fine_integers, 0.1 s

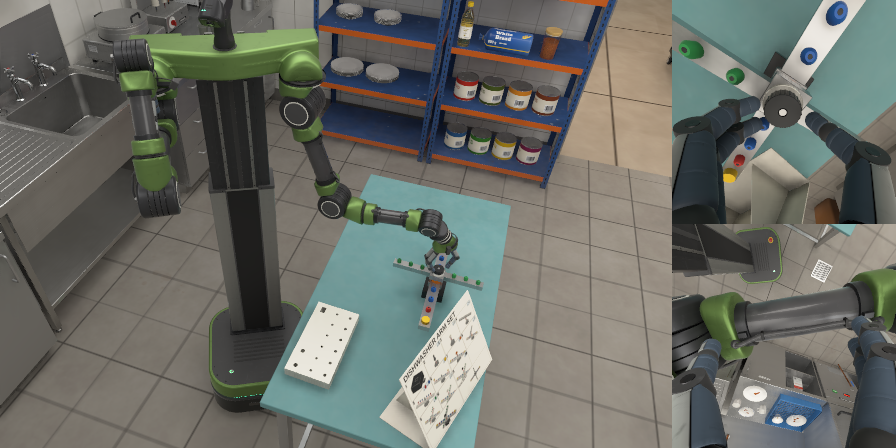R 253 -201 1658, 0 0 -100, 100 0 0, 126, tips 0 -75 146, 12 74 147, -12 74 147. L 298 700 1005, 0 0 -100, 1 100 0, 44, tips 0 30 145, 12 -32 146, -12 -29 146. Base. Camera 1565 55 2451, -72 14 -68, 16 99 3
25277,-20083,165806,-22213,-22214,37,12610,0,-7486,14558,1152,7365,14673,-1152,7365,14673,29800,70017,100510,-201,-31372,-12,4377,0,3049,14473,1151,-3151,14645,-1152,-2925,14621,0,0,0

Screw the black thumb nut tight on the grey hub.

25293,-20098,165800,-22213,-22215,30,12610,0,-7483,14560,1151,7360,14675,-1152,7360,14675,29348,69009,104413,-208,-31370,2,5274,0,3742,14472,1151,-3629,14644,-1152,-3662,14619,15,0,-4
